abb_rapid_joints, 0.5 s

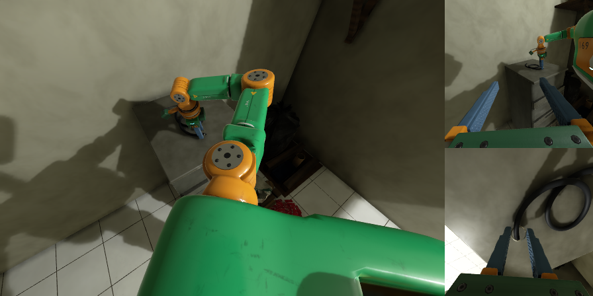R joints 80 104 -89 106 -104 84 -11, 248 -487 32, -8 -22 -97, 28 -94 19, 30. L joints -14 46 27 120 133 -76 118, 315 103 206, 21 -97 -9, -98 -21 3, 80. Torso joints 820. Camera 94 -100 495, 9 -57 -81, -98 -18 2
T_ROB_R: MoveAbsJ [79.8,103.7,-89.3,105.9,-104.0,84.4,-11.3], vmax, fine, tool0;
T_ROB_R: g_MoveTo 29.7;
T_ROB_L: MoveAbsJ [-13.7,46.0,27.4,120.0,132.9,-76.0,118.3], vmax, fine, tool0;
T_ROB_L: g_MoveTo 80.0;
Set_torso [820.1];

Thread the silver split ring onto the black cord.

T_ROB_R: MoveAbsJ [79.8,88.1,-88.1,96.1,-106.3,94.2,9.8], vmax, fine, tool0;
T_ROB_R: g_MoveTo 23.6;
T_ROB_L: MoveAbsJ [-13.6,46.0,27.4,119.1,133.1,-76.5,117.9], vmax, fine, tool0;
